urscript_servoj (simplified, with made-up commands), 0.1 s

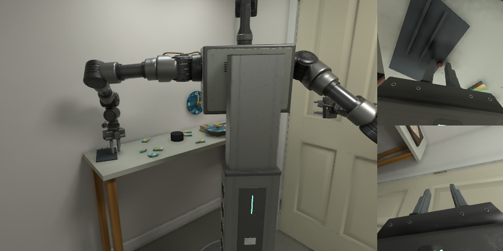R joints -53 25 55 136 -31 6 144, 311 -479 234, 97 16 -17, 17 3 99, 48. L joints 90 91 -128 95 -53 -3 -49, 275 648 23, 0 0 -100, 61 -79 0, 25. Torso joints 797. Base. Camera -994 248 504, 96 -1 -26, -1 -100 -2
right: servoj([-0.9293, 0.4334, 0.9601, 2.3673, -0.5379, 0.0995, 2.5055])
right: rq_move(144)
left: servoj([1.5777, 1.5822, -2.2299, 1.6590, -0.9227, -0.0581, -0.8505])
left: rq_move(198)
set_torso([0.797])
set_base([0.000, 0.000, 0.0000])

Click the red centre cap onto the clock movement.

left: servoj([1.5736, 1.5786, -2.2327, 1.6571, -0.9159, -0.0577, -0.8487])
set_base([0.000, 0.000, -0.0001])
